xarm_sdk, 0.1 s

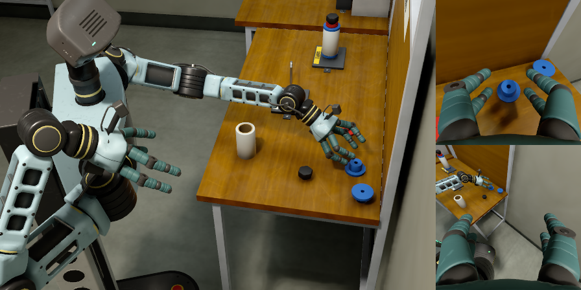R 182 -283 447, 77 15 -62, 27 -96 11, 112, tips 19 -66 131, 19 66 131, -19 66 131, -19 -66 131. L 703 17 72, 64 -57 -51, -66 -75 0, 56, tips 19 36 131, 19 -36 131, -19 -36 131, -19 36 131. Base. Camera 220 -1033 1156, 8 73 -68, 98 -17 -7
right.set_servo_cartesian([182.3, -283.3, 447.0, 170.1, -51.3, 23.4])
right.set_gripper_position(850)
right.move_thumb(18.6, -65.8, 131.2)
right.move_index(18.6, 65.7, 131.2)
right.move_middle(-18.6, 65.7, 131.2)
right.move_ring(-18.6, -65.7, 131.2)
left.set_servo_cartesian([702.6, 16.9, 72.4, 179.9, -59.0, -41.5])
left.set_gripper_position(423)
left.move_thumb(18.6, 36.1, 130.9)
left.move_index(18.6, -35.8, 131.1)
left.move_middle(-18.6, -35.8, 131.1)
left.move_ring(-18.6, 35.7, 131.1)
base.move(0.0, 0.0, 0.0)

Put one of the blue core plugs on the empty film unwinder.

right.set_servo_cartesian([182.5, -283.4, 447.0, 170.0, -51.4, 23.5])
left.set_servo_cartesian([704.0, 15.1, 69.6, 179.9, -59.0, -41.5])
left.move_thumb(18.6, 36.2, 130.9)
left.move_index(18.6, -36.5, 131.1)
left.move_middle(-18.6, -36.5, 131.1)
left.move_ring(-18.6, 36.5, 131.1)
base.move(0.0, 0.1, 0.0)
